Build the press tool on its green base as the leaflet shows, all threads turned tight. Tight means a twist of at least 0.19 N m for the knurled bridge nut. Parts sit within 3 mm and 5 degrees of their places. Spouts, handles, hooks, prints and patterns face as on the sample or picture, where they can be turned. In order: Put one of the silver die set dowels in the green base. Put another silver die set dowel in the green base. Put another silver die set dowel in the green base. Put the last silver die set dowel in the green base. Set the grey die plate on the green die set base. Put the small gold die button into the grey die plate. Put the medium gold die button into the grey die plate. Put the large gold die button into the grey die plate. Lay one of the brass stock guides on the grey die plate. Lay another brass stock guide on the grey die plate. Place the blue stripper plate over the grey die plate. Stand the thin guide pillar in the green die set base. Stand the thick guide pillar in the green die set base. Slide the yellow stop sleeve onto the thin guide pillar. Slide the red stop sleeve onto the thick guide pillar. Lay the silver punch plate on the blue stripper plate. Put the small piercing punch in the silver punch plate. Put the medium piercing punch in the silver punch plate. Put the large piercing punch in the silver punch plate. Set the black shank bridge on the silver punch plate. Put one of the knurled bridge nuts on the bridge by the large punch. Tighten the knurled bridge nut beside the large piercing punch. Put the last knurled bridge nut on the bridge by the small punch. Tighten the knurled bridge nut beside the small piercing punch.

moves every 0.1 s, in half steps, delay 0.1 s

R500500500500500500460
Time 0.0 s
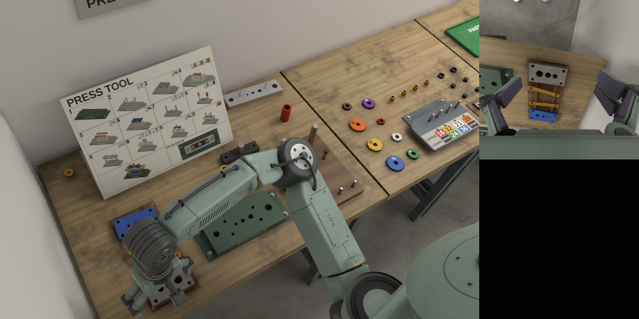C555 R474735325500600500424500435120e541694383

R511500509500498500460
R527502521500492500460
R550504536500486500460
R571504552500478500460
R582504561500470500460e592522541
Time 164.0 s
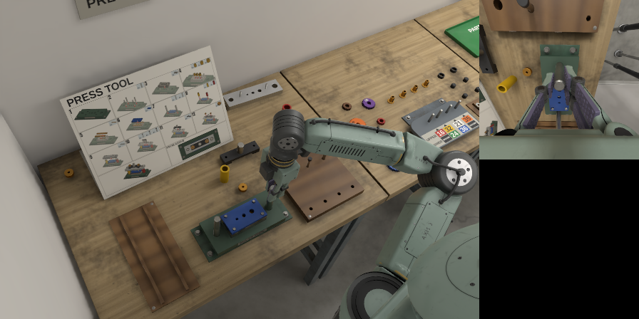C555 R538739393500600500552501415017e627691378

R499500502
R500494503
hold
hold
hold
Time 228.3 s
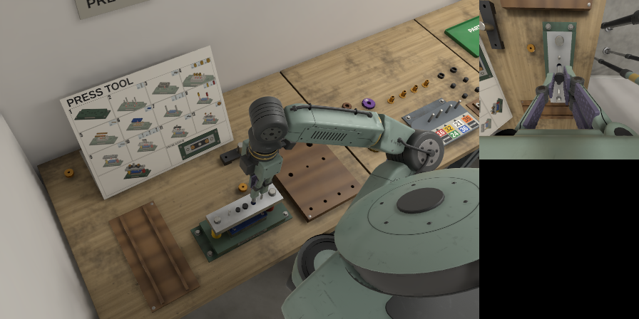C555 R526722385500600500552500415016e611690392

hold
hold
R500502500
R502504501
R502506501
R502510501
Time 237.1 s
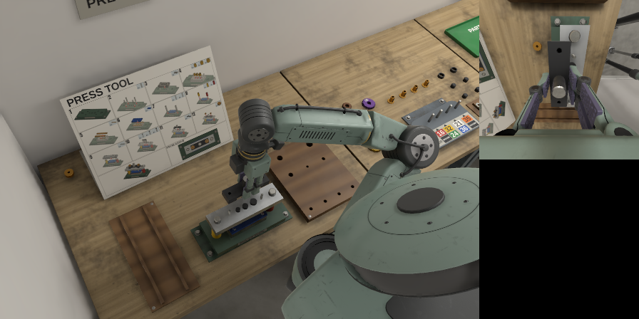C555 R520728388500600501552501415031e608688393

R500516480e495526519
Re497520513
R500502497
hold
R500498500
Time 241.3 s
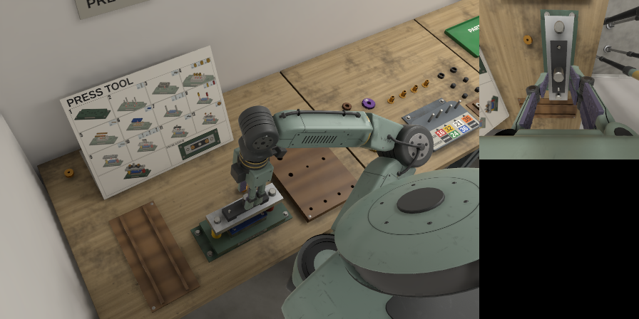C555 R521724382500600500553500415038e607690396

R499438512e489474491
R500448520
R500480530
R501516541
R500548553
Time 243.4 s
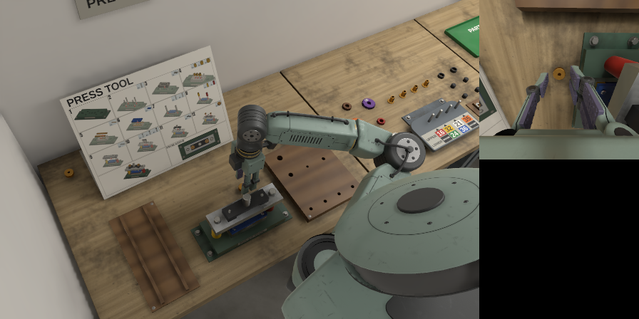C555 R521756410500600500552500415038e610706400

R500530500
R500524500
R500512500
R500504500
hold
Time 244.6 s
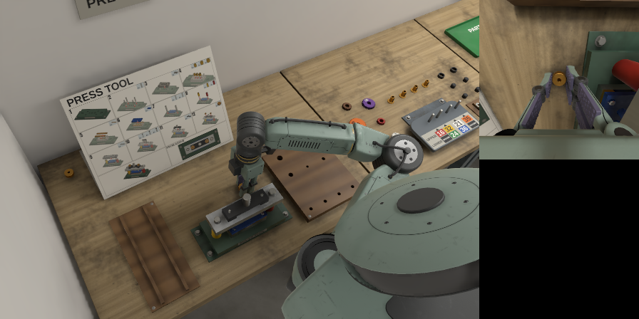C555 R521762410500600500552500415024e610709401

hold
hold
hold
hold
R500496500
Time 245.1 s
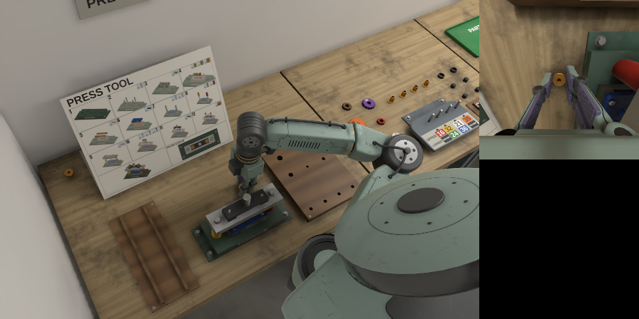C555 R521762410500600500552500415023e610709401

R500488500
R501466498500498500500
R501444496500496500500e498470493
R505420486500488500500e499462489
R510410480500478500500e500464487
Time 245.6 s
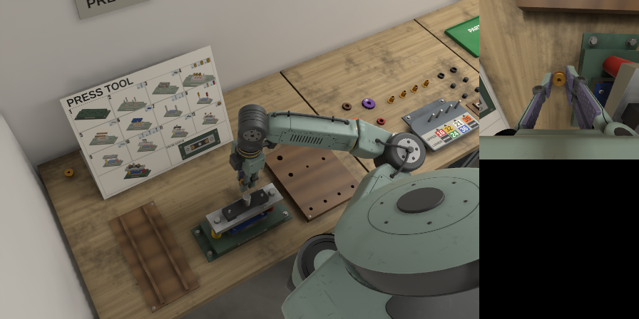C555 R521753409500600500554500416023e610706400

R516408469500470500500e505470486
R521414460498466499500e504476488
R523422454498466499500e511464476
R523424454498466499500e514450465
R523426454498468499500e511460473
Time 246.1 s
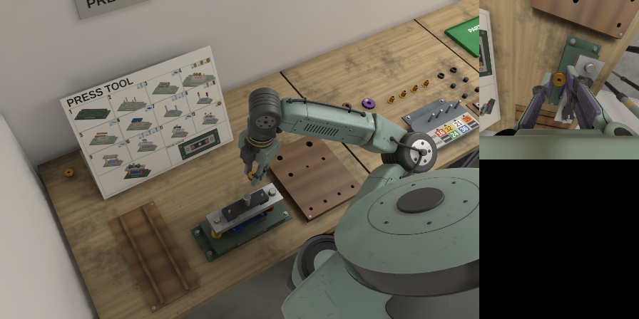C555 R526730400500600500575501434023e612697396

R522434456498472499500e505480486
R519460462498478499500e506494492
R516492469500486500500e509506495
R512528479500492500500e513522500
R505550486498494499500e512528504
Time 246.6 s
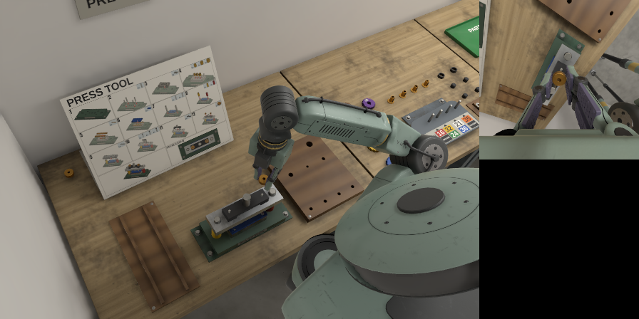C555 R531720390500600501587501451023e614692391

R502552494e510524503
R501538498e515506491
R500520500e511496489
Re506494492
hold
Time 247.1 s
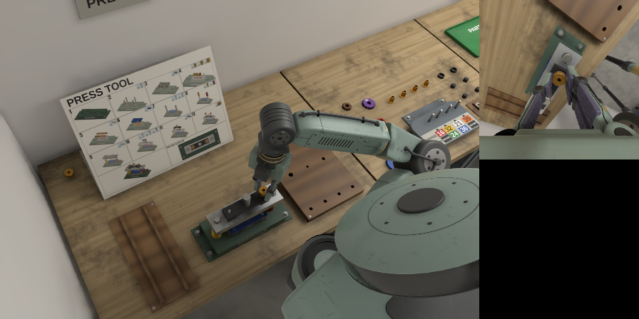C555 R531729388500600500588500452023e617696390

hold
R500500500
R497502500
R497506500
R499510502
R500510500
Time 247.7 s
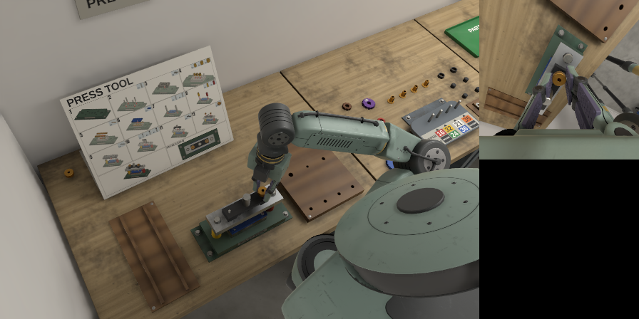C555 R531730389500600500588500452023e617695390

R500510500
R500500500
hold
hold
hold
hold
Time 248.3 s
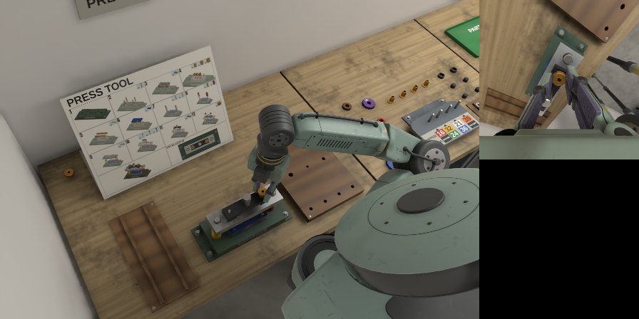C555 R531731389500600500588500452023e617696390

hold
R500502500500516500500
R500504500500536500500
R500504500500564500500e513460464
R500504500500588500500e510468470
R500504500500602500500e504484485
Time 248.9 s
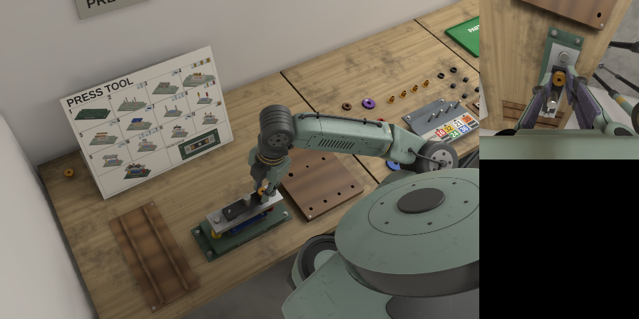C555 R531731389500600500568500426023e619692387

R499504502500606500500e502502501
R499504502500604500500e501500498
R499504502500604500500e500502500
R499504502500604500500e502502501
R499504502500606500500e500502503
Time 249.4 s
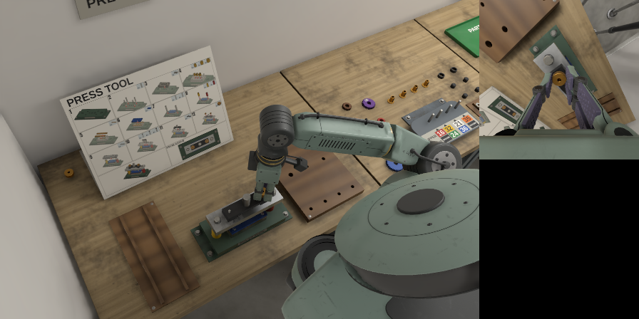C555 R531731388500600500480500402023e619690385

R499504502500606500500e501500498
R498504503500606500500e499506504
R499504504500604500500e503502500
R499504504500606500500e502502501
R500504503502604501500e501502498
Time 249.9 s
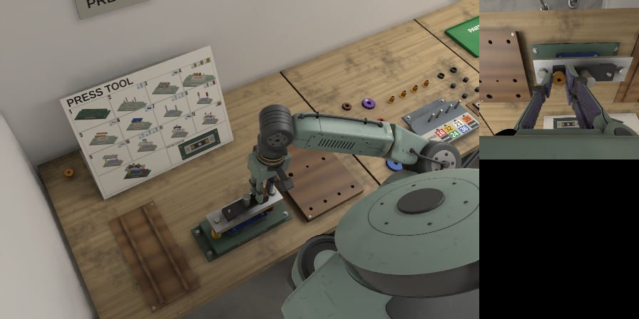C555 R531731388500600499409500459023e619690385

R500504503502606501500e500504500
R500504503500604500500e501502498
R502504504500604500500e500506503
R502504504500606500500e504502498
R502504504501606498500e503502500
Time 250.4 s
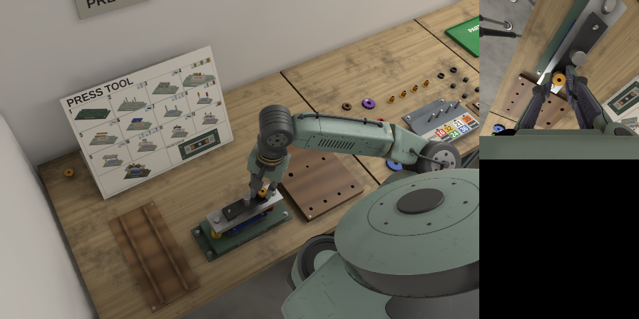C555 R531731388500600499413500550023e619690385

R502502504501606498500e504500498
R503502502501598498500e502494494
R503502502501564498500
hold
R503502502500506500500
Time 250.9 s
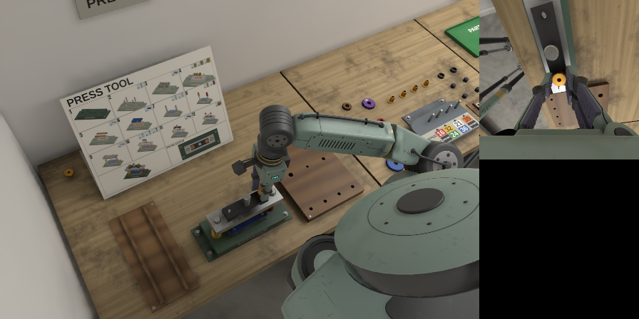C555 R530731388500600500470500595023e619689384

hold
R500500500500500500500
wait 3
R502500501500500500510
R502500501500500500507
hold
hold
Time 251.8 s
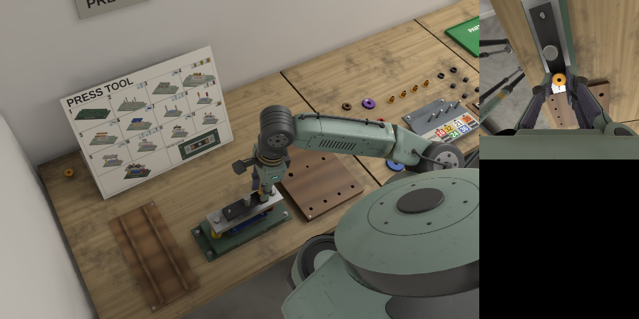C555 R531731388499600500471500596023e619689384

hold
hold
R500500500500496500500
R500502500501466498500
R502502501501426498500
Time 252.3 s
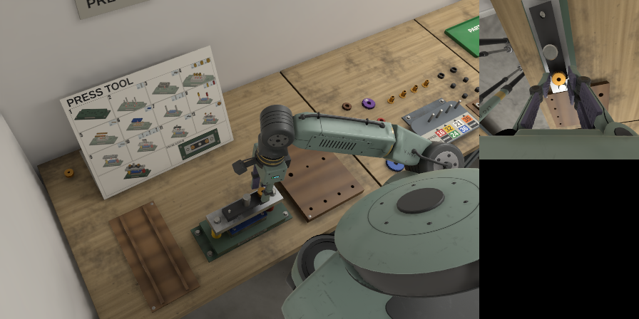C555 R531731388499600500468500595031e620689384

R502502501500400500500e490540533
R502502501500396500500e494524518
R500500500500396500500e495516514
R500500500500392500500e497508508
R500500500500394500500e498496499
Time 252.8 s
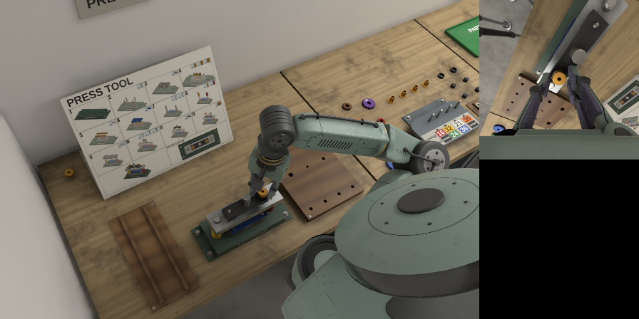C555 R531732389499600500406500533030e618697391

R500500500501392498500e501496498
R500500500500394500500e501494496
R500500500500394500500e500500500
R500500500500394500500e501498498
R500500500500396500500e499502502
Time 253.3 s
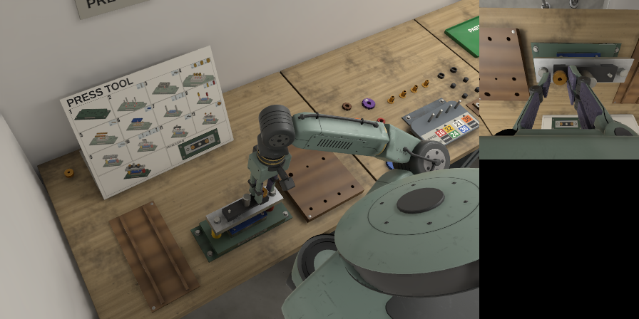C555 R531732389500600500420500441030e618697391

R500500500500394500500e500504503
R500500500500394500500e500504503
R500500500500394500500e502496497
R500500500500392500500e500500500
R500500500502394501500e502498497
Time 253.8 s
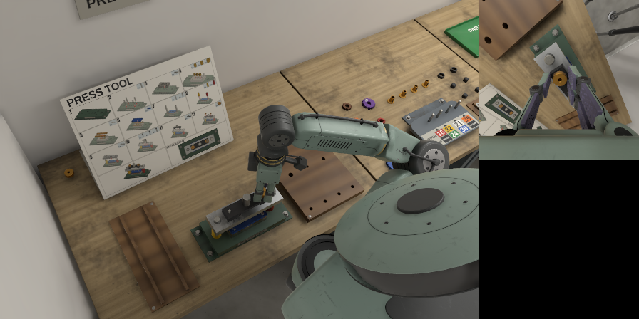C555 R531732389500600500494500400030e617697391

R500500500502394501500e499502502
R500500500500392500500e500500500
R500502500500394500500e498498499
R500500500500394500500e501498498
R500500500500394500500e498502503
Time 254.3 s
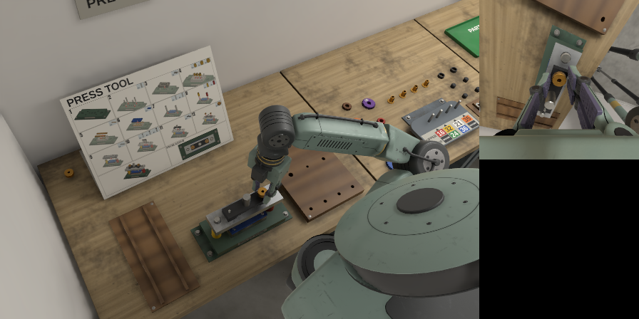C555 R531732389500600500579500439030e617697391

R500500500500396500500e500500500
R500500500500394500500e499502502
R500500500500394500500e500500500
R500500500500394500500e501498498
R500500500500396500500e501498498
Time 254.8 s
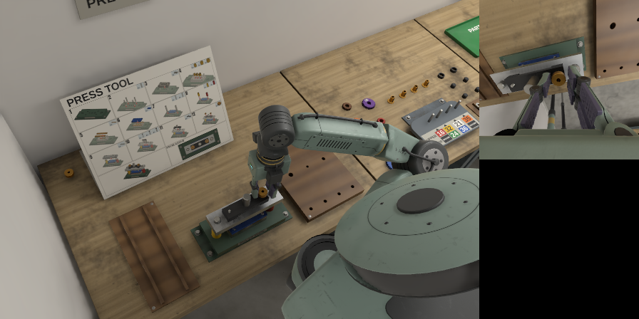C555 R531732389500600500595500531030e617698391

R500500500500396500500e499506504
R500500500500428500500e499506504
hold
hold
R500500500500500500500
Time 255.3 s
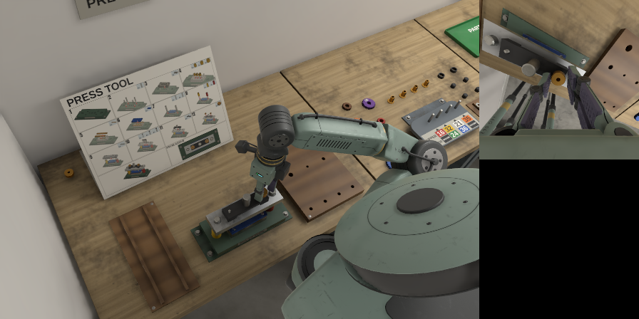C555 R531732389500600500553500585030e617698392

hold
R500500500500500500489
hold
hold
hold
hold
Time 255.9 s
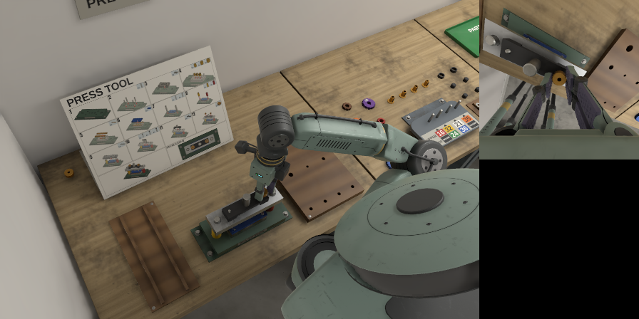C555 R531732388500600500552500585024e617698392

R500500503500500500495
hold
hold
R502500501502544501500e512472474
R502500501502586501500e518444451
R502500501501606498500e511454463
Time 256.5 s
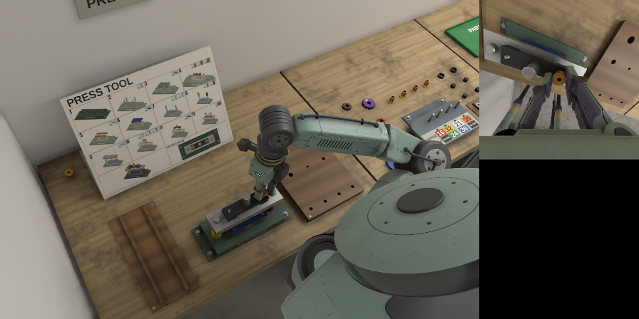C555 R531732388499600500568501573023e618696390

R500500503500608500500e503478482
R500500503500606500500e501498498
R502500501500606500500e500498497
R502500501500608500500e500502500
R502500501500608500500e498498499
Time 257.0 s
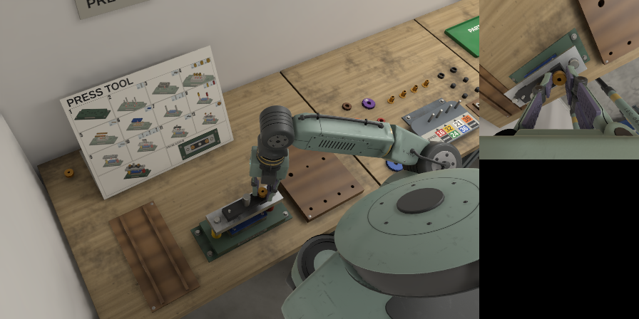C555 R531732388499600500600501495023e619690385

R502500501498606499500e500498500
R502500501498606499500e498502503
R502500501500608500500e499502502
R502500501501608498500e498502503
R502500501498608499500e500496497
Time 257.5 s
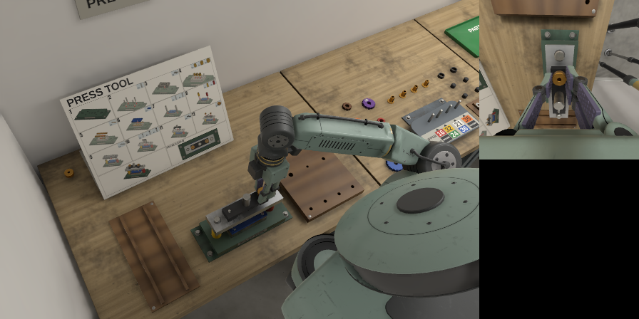C555 R531732388499600500544500410023e619690385

R502500501498606499500e500500500
R502500501500608500500e498498499
R502500501500608500500e500500500
R502500501500604500500e498502503
R502498501500606500500e499502502
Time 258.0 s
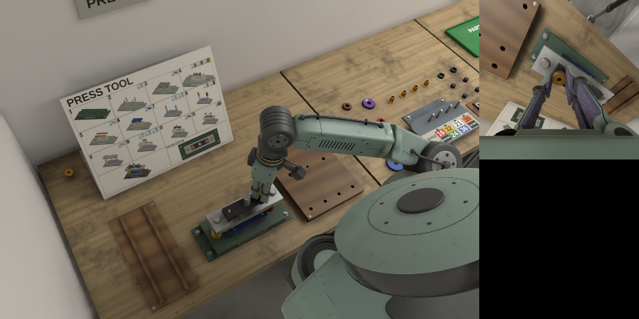C555 R531732389500600500459500409023e619690385

R502498501500606500500e498504503
R502498501500606500500e500496497
R500498500500606500500e500498500
R500498500500606500500e501498498
R500498503499606502500e500502500
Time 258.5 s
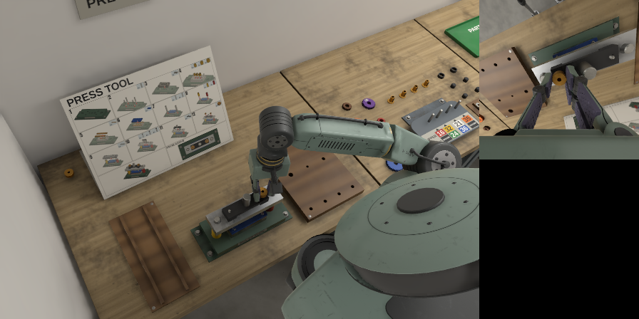C555 R531732388500600500400500492023e619690385

R500498503499606502500e499504502
R500498503500604500500e500500500
R502498501500606500500e500498497
R502498501500606500500e501496496
R502498501500598500500e501496496
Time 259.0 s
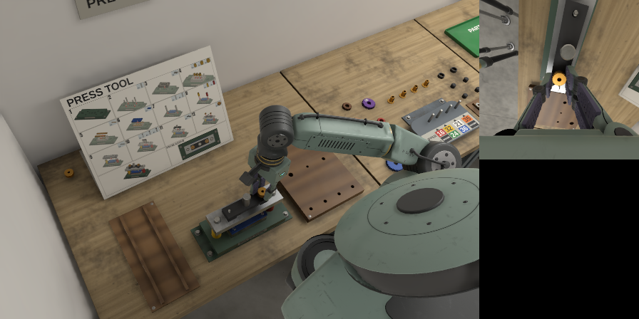C555 R531732388500600499437500577023e619690385

R500498503501564498500e501496498
hold
R500498503500504500500
hold
R500500500
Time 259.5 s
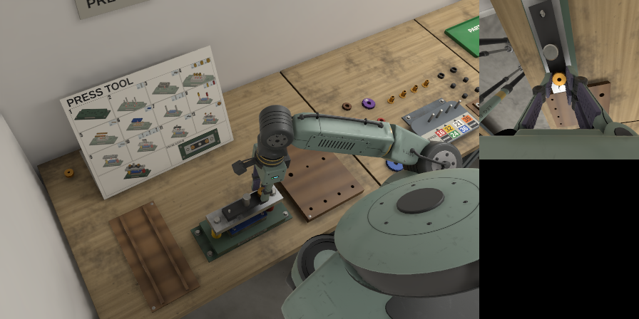C555 R531732388500600499470501596023e619690385

hold
hold
hold
R500500500500500500510
R500500500500500500507
hold
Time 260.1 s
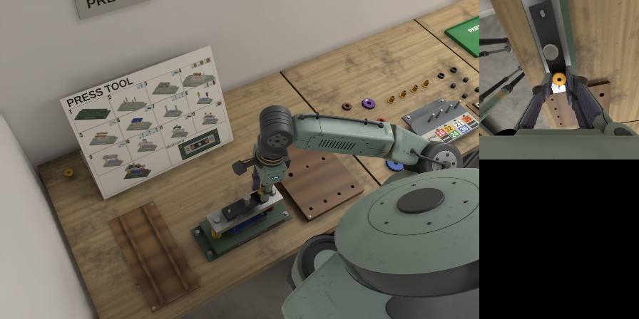C555 R531732388500600500470500596024e619690385

hold
R500500500500496500500
R502500501500464500500
R502498501500424500500e494528524
R499498502502400501500e491534528
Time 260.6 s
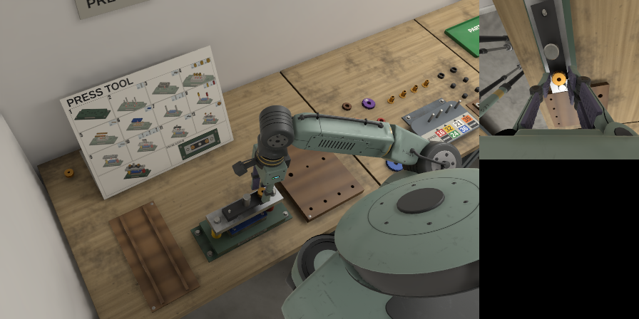C555 R531732388500600500461500592030e619691386

R500500500502394501500e491526521
R500502500500392500500e492520517
R500500500501394498500e496502505
R500500500501396498500e498500503
R500500500500392500500e500500500
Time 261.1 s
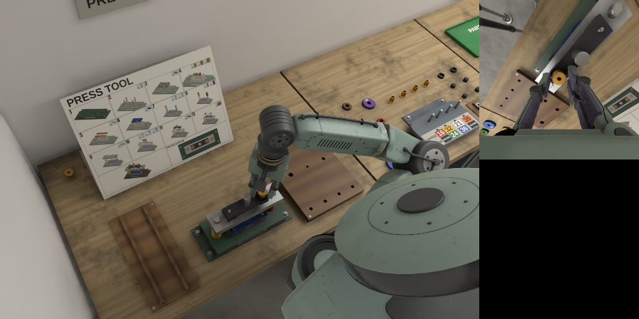C555 R531732389500600500403500523030e617697391

R500500500500392500500e501498498
R500500500500394500500e500496497
R500500500500396500500e501494496
R500500500500392500500e500500500
R500500500500392500500e499506504
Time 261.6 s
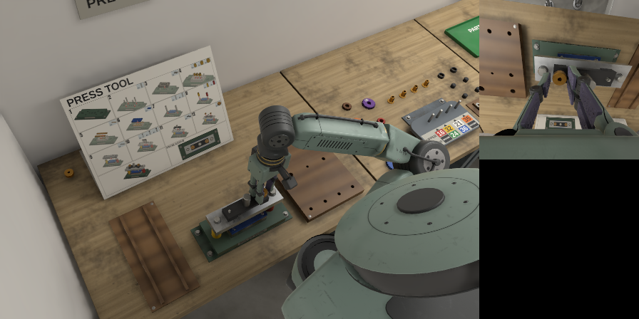C555 R531732389500600500426500433030e618697390

R500500500500396500500e498504503
R500500500500394500500e500500500
R500500500500394500500e501498498
R500500500500394500500e501494496
R500500500500394500500e500498500
